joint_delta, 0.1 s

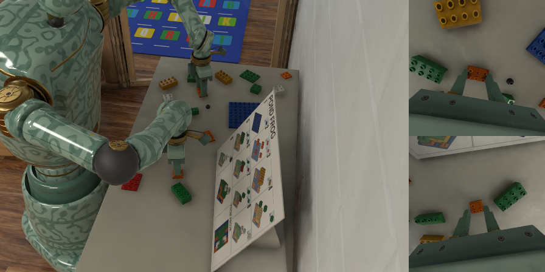R joints 109 27 -111 112 -118 84 -134, 456 -91 779, 0 -1 -100, 24 -97 0, 30. L joints 101 65 -106 118 104 -87 110, 449 301 760, 0 0 -100, 48 -88 0, 41. Torso joints 199. Base. Camera 705 -922 1790, -14 69 -71, 98 20 0

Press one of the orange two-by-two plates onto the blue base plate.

L506501502502508493501490
